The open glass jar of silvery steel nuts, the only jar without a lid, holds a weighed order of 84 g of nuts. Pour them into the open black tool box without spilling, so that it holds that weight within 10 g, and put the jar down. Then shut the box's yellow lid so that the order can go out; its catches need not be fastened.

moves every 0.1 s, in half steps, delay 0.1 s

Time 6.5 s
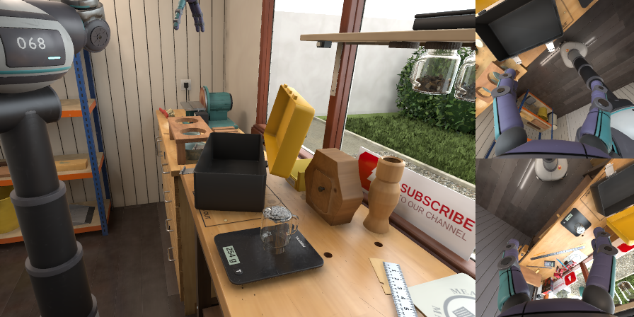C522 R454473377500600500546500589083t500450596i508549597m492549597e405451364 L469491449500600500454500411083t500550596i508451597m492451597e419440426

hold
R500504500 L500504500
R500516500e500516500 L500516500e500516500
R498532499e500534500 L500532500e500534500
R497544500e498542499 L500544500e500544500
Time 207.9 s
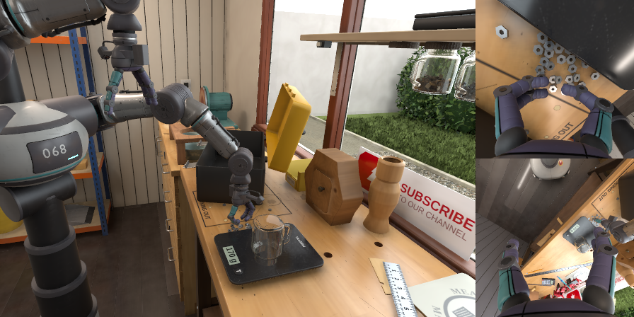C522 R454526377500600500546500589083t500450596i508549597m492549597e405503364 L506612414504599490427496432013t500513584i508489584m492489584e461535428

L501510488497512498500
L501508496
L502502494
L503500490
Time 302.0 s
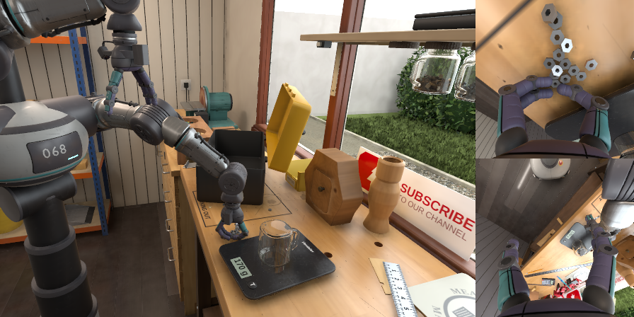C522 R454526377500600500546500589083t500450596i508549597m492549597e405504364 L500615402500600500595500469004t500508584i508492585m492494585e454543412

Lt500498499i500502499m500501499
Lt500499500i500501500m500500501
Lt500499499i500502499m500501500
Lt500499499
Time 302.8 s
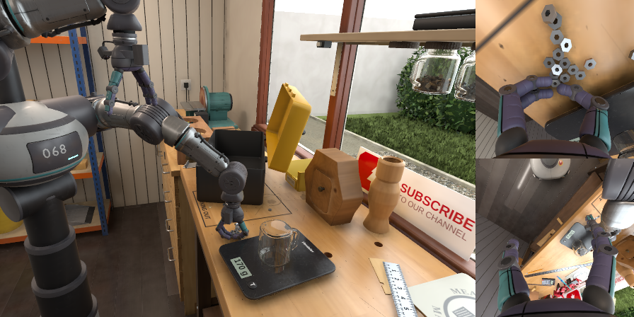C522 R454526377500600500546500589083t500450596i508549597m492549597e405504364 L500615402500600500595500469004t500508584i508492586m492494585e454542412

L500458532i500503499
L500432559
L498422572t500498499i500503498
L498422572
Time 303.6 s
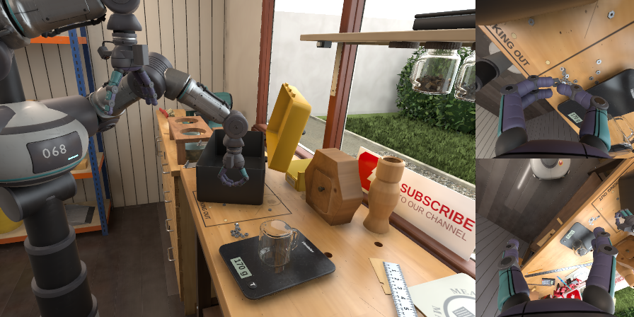C522 R454526377500600500546500589083t500450596i508549597m492549597e405504364 L500587427500600500595500469003t500508585i508493585m492493585e451519421

L499464598
L500484600
L500510596t500497498i500503498
L501532582i500504498
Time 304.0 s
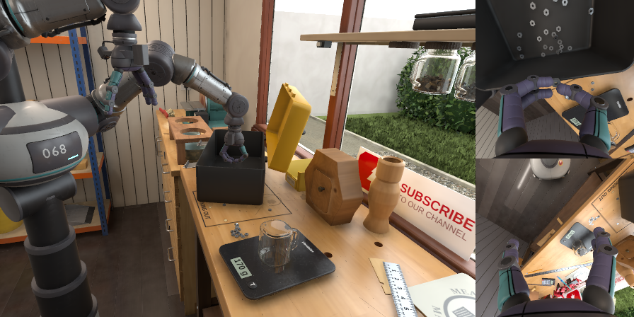C522 R454526377500600500546500589083t500450596i508549597m492549597e405504364 L500581448500600500595500469003t500508585i508493585m492493585e452512432

L501542550
L499540519
L498524503
Lt500497497
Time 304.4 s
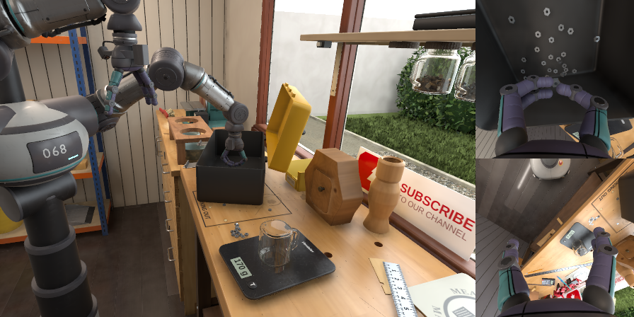C522 R454526377500600500546500589083t500450596i508549597m492549597e405504364 L500589458500600500595500469003t500507584i508493585m492493585e456516440

hold
hold
L501500498
hold
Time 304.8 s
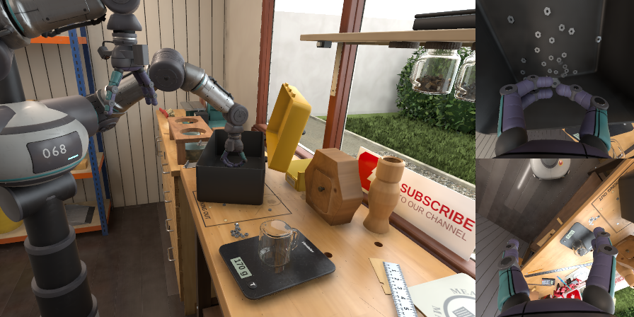C522 R454526377500600500546500589083t500450596i508549597m492549597e405504364 L500590458500600500595500469003t500507583i508493585m492493585e456516440

Lt500498499i500505497
hold
hold
hold
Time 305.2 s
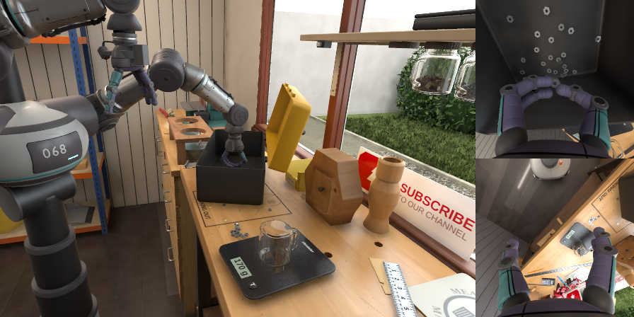C522 R454526377500600500546500589083t500450596i508549597m492549597e405504364 L500590457500600500595500469003t500507583i508493585m492493585e457516440

Li500506497
Lt500498499
Li500506496
hold
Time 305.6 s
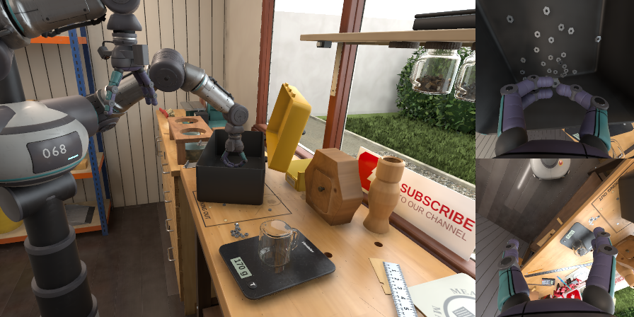C522 R454526377500600500546500589083t500450596i508549597m492549597e405504364 L500590457500600500595500469003t500507584i508493585m492493585e457516440

Lt500497499
hold
hold
Lt500501500i500499501
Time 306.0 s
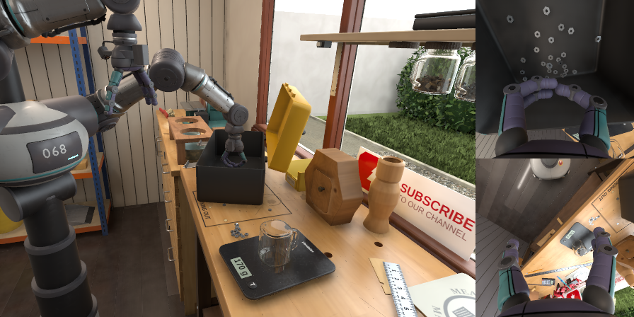C522 R454526377500600500546500589083t500450596i508549597m492549597e405504364 L500590457500600500595500469000t500505583i508498582m492493585e457516440

Li500496502
Lt500502501i500496503
Li500497502
hold
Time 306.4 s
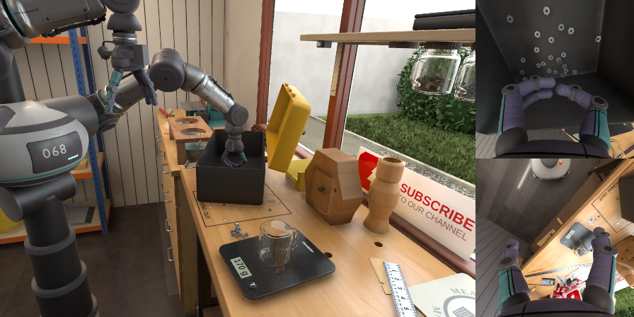C522 R454526377500600500546500589083t500450596i508549597m492549597e405504364 L500590457500600500595500469002t500507584i508495584m492493585e457516440

hold
hold
L500496500t500504500i500496500m500497500
L500492500t500498500i500502500m500502500
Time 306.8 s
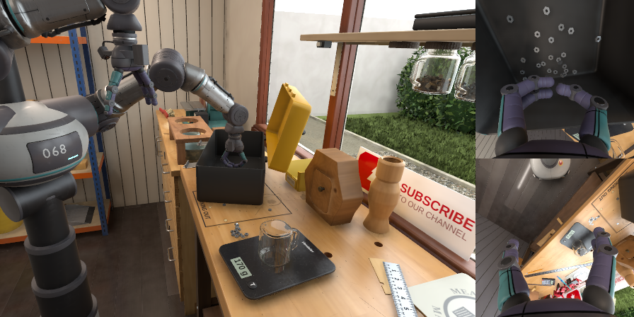C522 R454526377500600500546500589083t500450596i508549597m492549597e405504364 L500590457500600500595500469003t500507584i508494585m492493585e457516440

L498480499500504500500t500495500i500505500m500505500
L497466493500508500500i500505500m500505500
L496458468500518500500t500497500
L495456438500526500500t500499499i500502499m500501499
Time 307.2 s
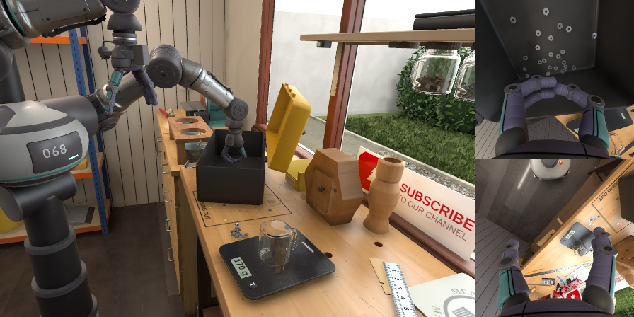C522 R454526377500600500546500589083t500450596i508549597m492549597e405504364 L500585456500600500593500464000t500504584i508497585m492496585e455514439

L493470417500530500500t500499498m500501499
L490486407500532500500
L491496403500530500500
L492500404500530500500
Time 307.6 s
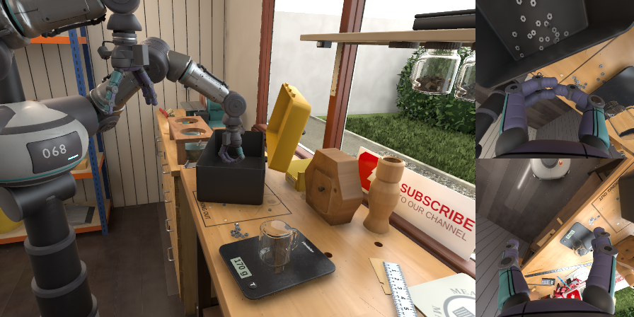C522 R454526377500600500546500589083t500450596i508549597m492549597e405504364 L498579438500600501583500444000t500504583i508497585m492497584e450510430

L492502404500532500500m500501500
L492508404499530502500t500499500
L491528413499528502500
L492550428498526499500
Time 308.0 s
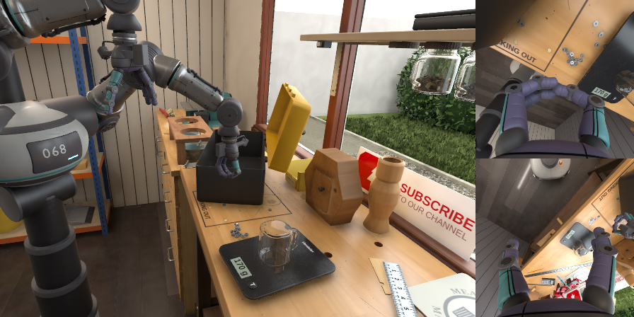C522 R454526377500600500546500589083t500450596i508549597m492549597e405504364 L496581416500600500568501427000t500504583i508497584m492497584e447513421

L497572456498518499500
L500586483500510500500
L501592496500506500500
L500588500500504500500
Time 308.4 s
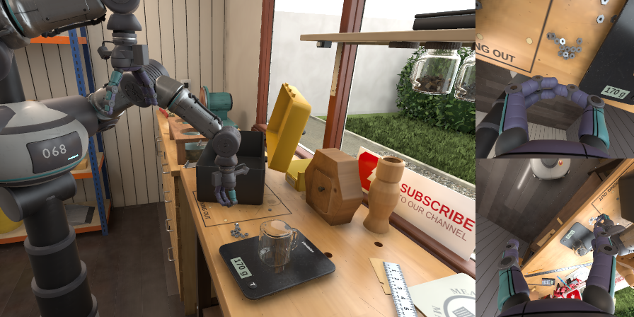C522 R454526377500600500546500589083t500450596i508549597m492549597e405504364 L496597408500600500558500419000t500503584i508497584m492497584e450522416

L499570502
L499548502500502500500
L500534500
L500526500
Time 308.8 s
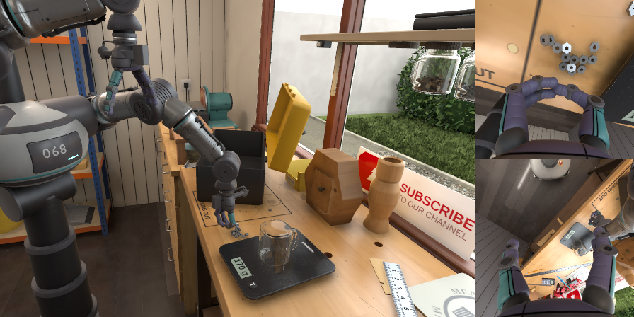C522 R454526377500600500546500589083t500450596i508549597m492549597e405504364 L496611408500600500557500418000t500503584i508497584m492497584e454532415

L500520500
L499512502
L502506504
L508502506
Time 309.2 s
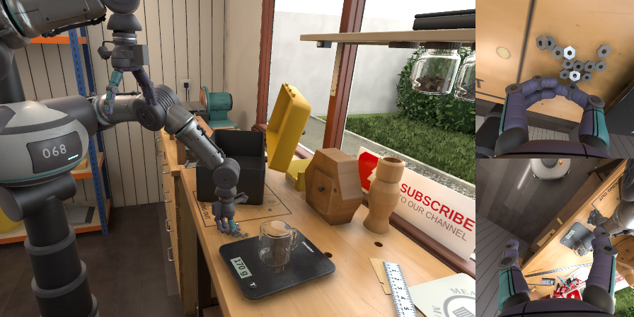C522 R454526377500600500546500589083t500450596i508549597m492549597e405504364 L496615409500600500557500418000t500503584i508497584m492497584e455535415

L515500510
L518498516
L522498518
L523500519
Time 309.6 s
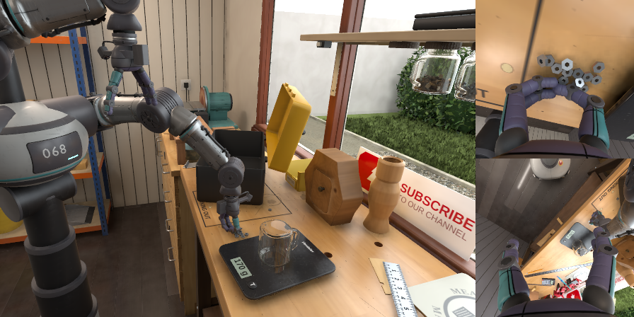C522 R454526377500600500546500589083t500450596i508549597m492549597e405504364 L499615411500600500557500418000t500503584i508497584m492497584e456537417

L523500519
L523498519
L522500518
L520500517
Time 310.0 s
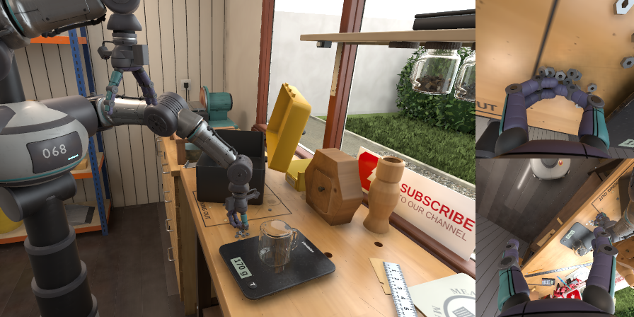C522 R454526377500600500546500589083t500450596i508549597m492549597e405504364 L504615415500600500557500418000t500503584i508497584m492497584e459540421

L515500513
L510498507
L503490502
L496480499498502499500
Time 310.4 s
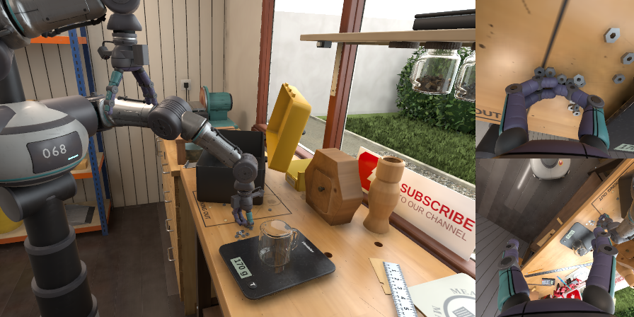C522 R454526377500600500546500589083t500450596i508549597m492549597e405504364 L507615418500600500557500418000t500503584i508497584m492497584e460543424

L476466493498508499500t500501500i500499500m500498500
L456458486500516500500t500506500i500494500m500494500
L456464486502516501500t500509501i500491500m500492500
L467478491500512500500t500508500m500493500
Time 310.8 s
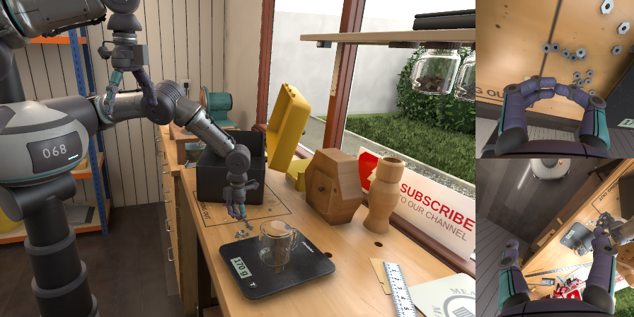C522 R454526377500600500546500589083t500450596i508549597m492549597e405504364 L501608416500600500550500413001t500506584i508495584m492494584e458533421

L482490497
L494496498500502500500
hold
L500500500
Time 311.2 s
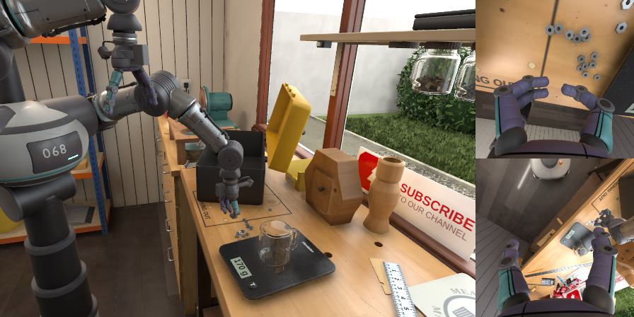C522 R454526377500600500546500589083t500450596i508549597m492549597e405504364 L498606415500600500546500411013t500513584i508489585m492489584e455528420

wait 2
L503502502500512500500
L505504506500528500500
L510506510500548500500
L516508516500564500500
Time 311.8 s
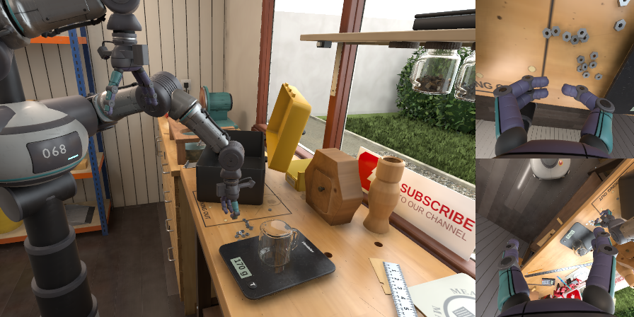C522 R454526377500600500546500589083t500450596i508549597m492549597e405504364 L499606415500600500538500407013t500513584i508488585m492489584e456528421

L517510517500572500500
L517510517500576500500
L517510517500578500500
L519510518500578500500
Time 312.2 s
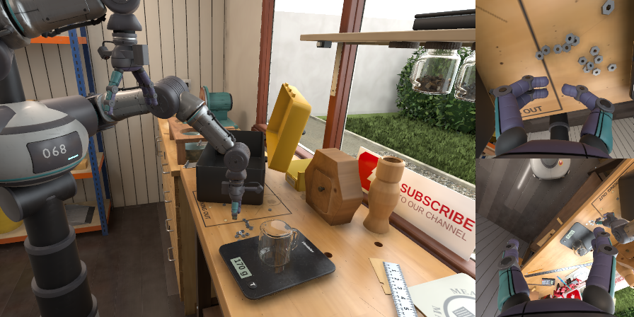C522 R454526377500600500546500589083t500450596i508549597m492549597e405504364 L502609419500600500486500401013t500513584i508488585m492489584e459531426

L519510518500576500500
L516510516500570500500
L512508511500554500500
L509504509500536500500
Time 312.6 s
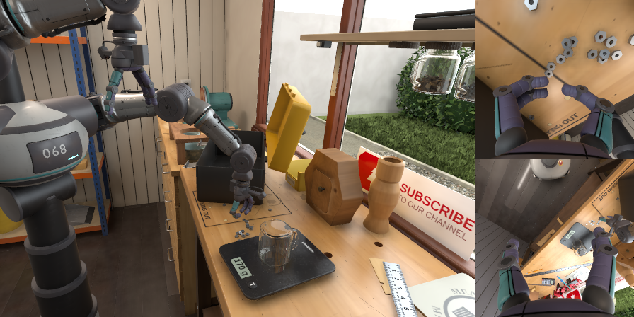C522 R454526377500600500546500589083t500450596i508549597m492549597e405504364 L506611423500600500435500424013t500513584i508488585m492489584e462535432

L504502505500518500500
hold
hold
hold
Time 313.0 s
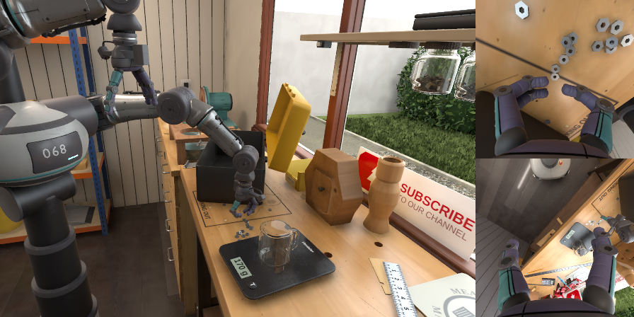C522 R454526377500600500546500589083t500450596i508549597m492549597e405504364 L507612424500600500423500436013t500513584i508488585m492489584e463537433

L500510500
L500518500
L500516500
L500512500
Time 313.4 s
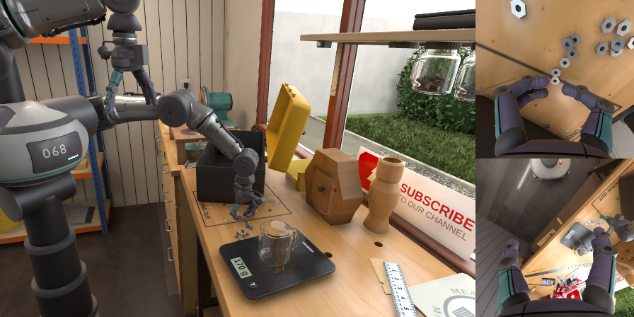C522 R454526377500600500546500589083t500450596i508549597m492549597e405504364 L507614424500600500423500436013t500513584i508488585m492489584e463539433

hold
hold
hold
Lt500496500i500503500m500503500
Lt500495500i500505500m500505500
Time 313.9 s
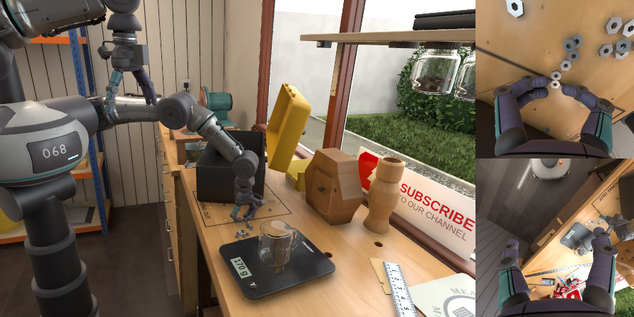C522 R454526377500600500546500589083t500450596i508549597m492549597e405504364 L508615424500600500423500436013t500513584i508488585m492489584e463540433

Lt500495500
Lt500499499i500501499m500501499
Lt500501500i500501500m500501500
hold
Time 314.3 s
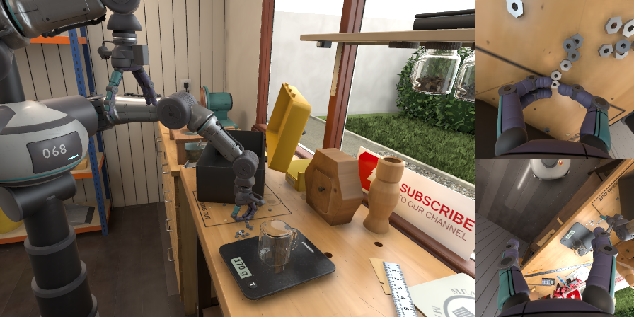C522 R454526377500600500546500589083t500450596i508549597m492549597e405504364 L508615424500600500423500436005t500509584i508492585m492493584e463540433

Lt500499500i500502500m500501500
Lt500499500i500501500m500501500
hold
Lt500498499i500501499m500501499
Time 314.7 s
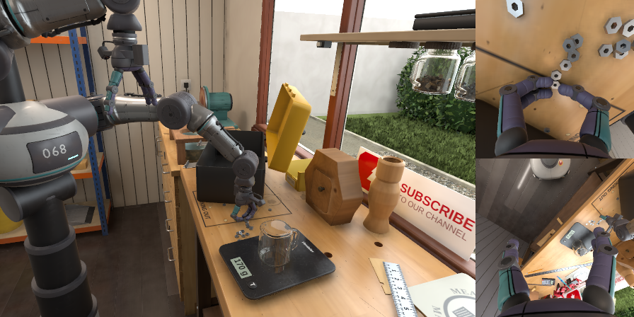C522 R454526377500600500546500589083t500450596i508549597m492549597e405504364 L508615424500600500423500436005t500509584i508493585m492493584e463540433

Lt500499500i500501500m500500501
Lt500498499i500502499m500501499
Lm500501500
hold
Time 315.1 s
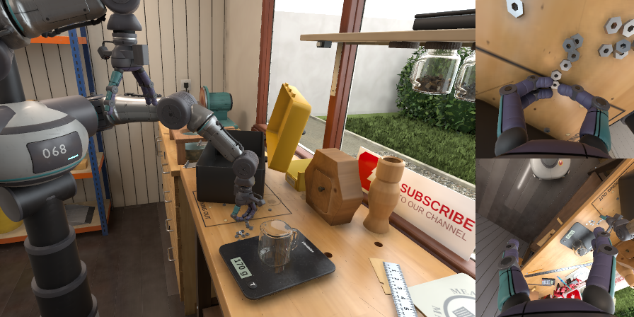C522 R454526377500600500546500589083t500450596i508549597m492549597e405504364 L508615424500600500423500436004t500508584i508493585m492494584e463540433

hold
L498496499t500499501i500501501m500499501
L498492499t500498500i500501500m500501500
L500490500t500499500i500501500m500499500
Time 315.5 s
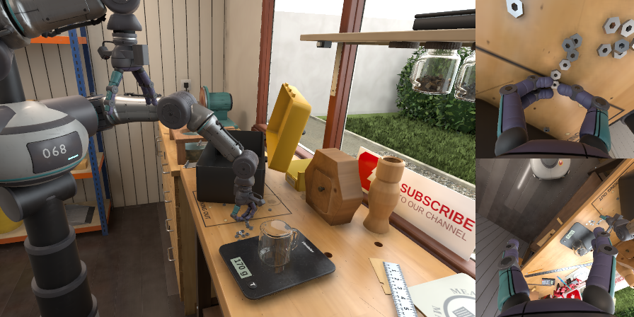C522 R454526377500600500546500589083t500450596i508549597m492549597e405504364 L507615424500600500423500436004t500508584i508493585m492494584e463540433

L495466507m500499500
L489428519
L484404526t500498499e480412528
L481398526i500502499
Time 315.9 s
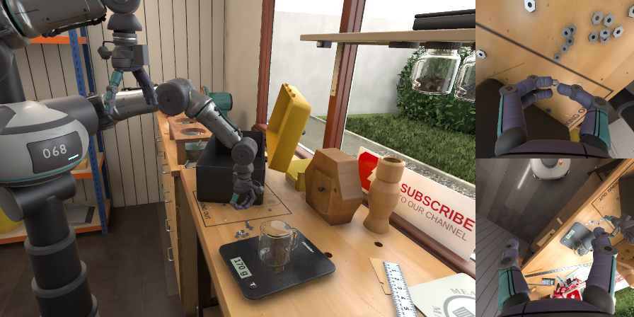C522 R454526377500600500546500589083t500450596i508549597m492549597e405504364 L506604426500600500423500436004t500508584i508493585m492493584e462532434

L483402534
L482410549
L483432569
L485460590
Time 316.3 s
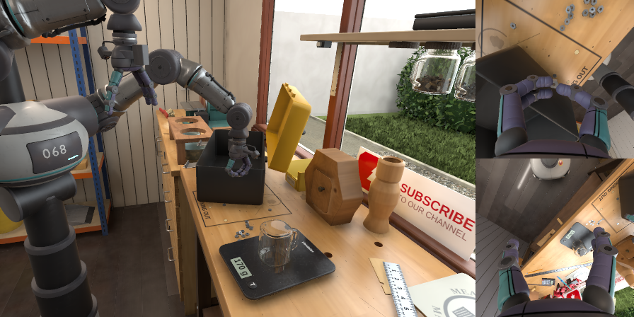C522 R454526377500600500546500589083t500450596i508549597m492549597e405504364 L503586433500600500423500436003t500507584i508493585m492493584e455514441

L488492597500500500500i500503498
L491522592
L493540569t500498499
L496544534
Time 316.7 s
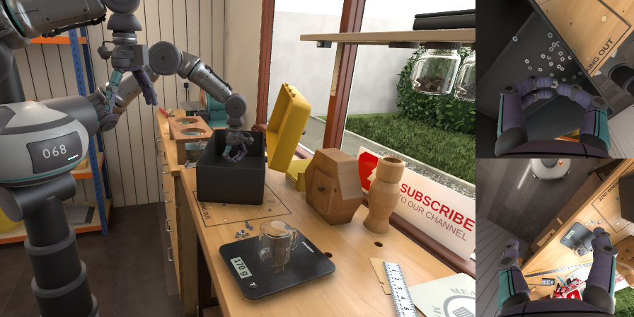C522 R454526377500600500546500589083t500450596i508549597m492549597e405504364 L500584455500600500423500436003t500507584i508493585m492493584e453511454

L499534509
hold
Li500503498
hold
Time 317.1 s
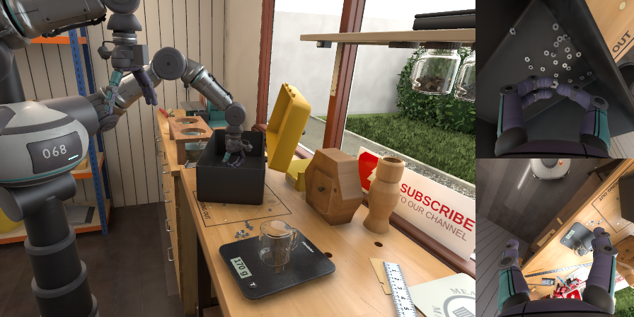C522 R454526377500600500546500589083t500450596i508549597m492549597e405504364 L500590458500600500423500436003t500507584i508493585m492493584e455514456

Li500504498
hold
hold
hold
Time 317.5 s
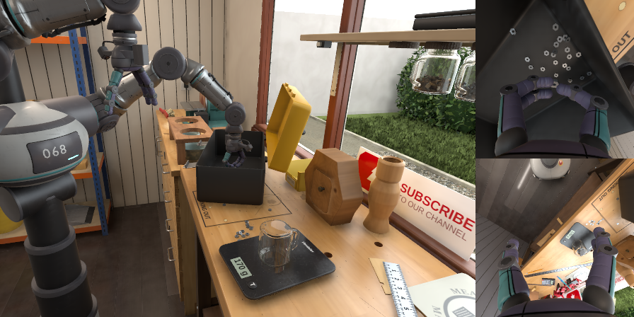C522 R454526377500600500546500589083t500450596i508549597m492549597e405504364 L500590457500600500423500436003t500508585i508493585m492493584e455514456

hold
Li500504499
Lt500499498i500502499m500498500
Lt500503498i500497499m500495500
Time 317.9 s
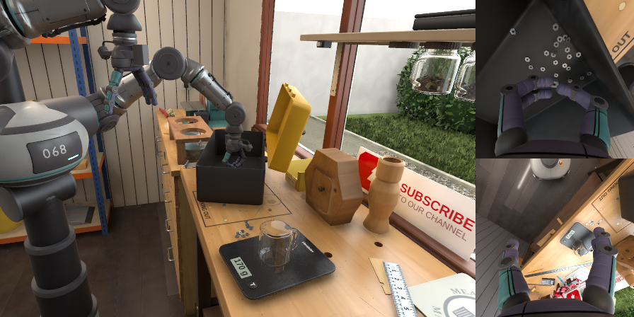C522 R454526377500600500546500589083t500450596i508549597m492549597e405504364 L500590457500600500423500436003t500508585i508493585m492493584e455514456

L500494500t500504498
L500480500500502500500t500505499i500496499
L501466496500508500500t500503500i500497500
L506456470500520500500t500501501
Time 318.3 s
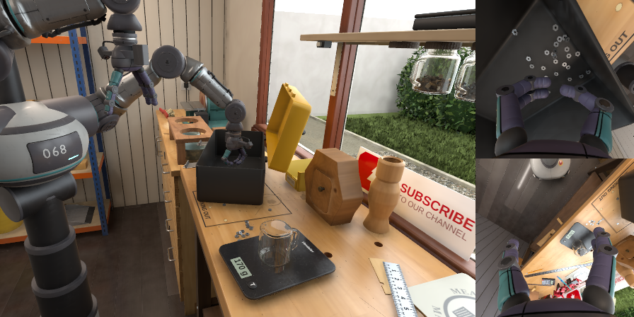C522 R454526377500600500546500589083t500450596i508549597m492549597e405504364 L500587457500600500423500437011t500512583i508490584m492489584e454513456

L515454442500530500500i500499501
L522470420500536500500t500500501i500499501
L525488410500538500500
L526498405500538500500
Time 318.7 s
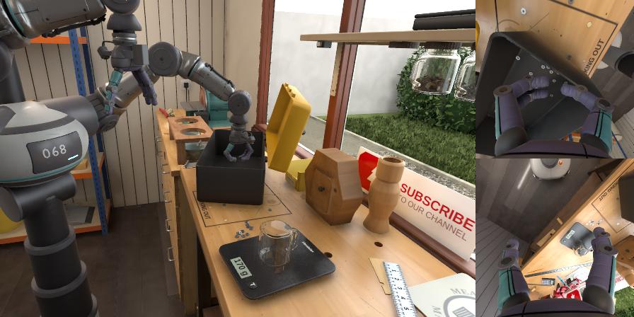C522 R454526377500600500546500589083t500450596i508549597m492549597e405504364 L504579444500600500410500456013t500512584i508489585m492488585e454511451

L524506407500538500500
L521530419500536500500
L518556437500530500500
L511576464498518499500
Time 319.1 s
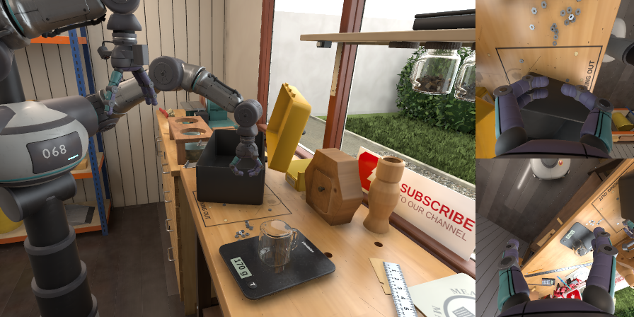C522 R454526377500600500546500589083t500450596i508549597m492549597e405504364 L508584425500600501402500483013t500513584i508488585m492488585e458519440

L505588486498510499500
L501592498
L500588500500504500500
L500570500
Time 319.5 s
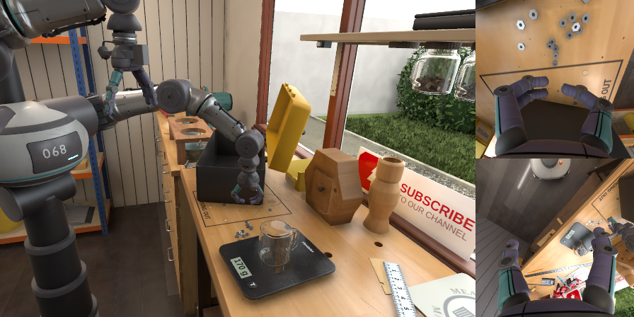C522 R454526377500600500546500589083t500450596i508549597m492549597e405504364 L510603422500600500401500490013t500513584i508488585m492488585e462532436

L499546502
L499522502
hold
L500500500
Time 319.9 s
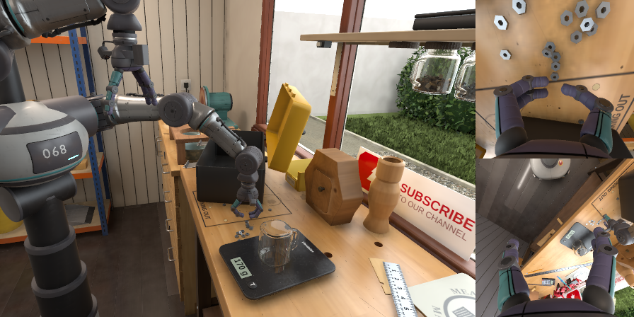C522 R454526377500600500546500589083t500450596i508549597m492549597e405504364 L510612422500600500400500491013t500513584i508488585m492488585e464540435

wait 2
L498508499500502500500
L500518500500504500500
L500518500
L500512500
